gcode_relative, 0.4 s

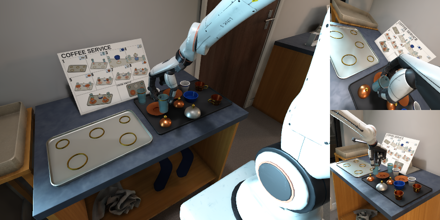R 568 15 923, 0 -1 -100, 87 49 0, 37, tips 22 36 177, 34 95 178, 9 95 178, -14 58 83, -31 58 75. Base. Camera 20 311 1348, 69 -38 -62, -50 -87 -2

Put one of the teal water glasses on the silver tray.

G91 G1 X41.2 Y79.1 Z-4.8 A0.3 B-0.1 C0.0 S22.7
M100 (ring) -0.7 2.3 -3.6
M100 (little) -1.0 1.8 -2.5
